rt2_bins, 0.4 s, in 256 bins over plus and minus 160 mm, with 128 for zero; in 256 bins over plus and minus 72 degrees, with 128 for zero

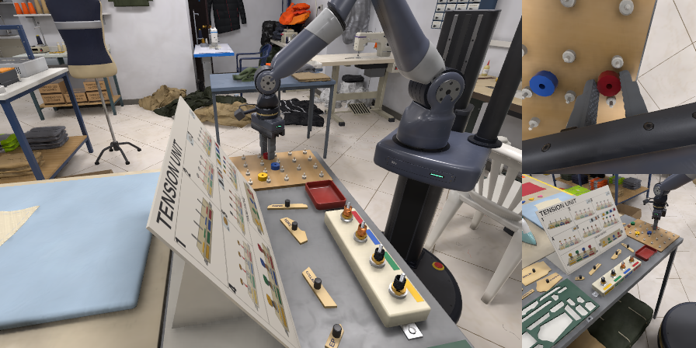R 405 -344 24, 0 0 -100, -25 -97 0, 28. Base. Camera 1023 185 419, -64 -58 -50, -66 75 -2

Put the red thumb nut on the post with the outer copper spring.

0 128 128 128 128 128 128 210 128 128 128
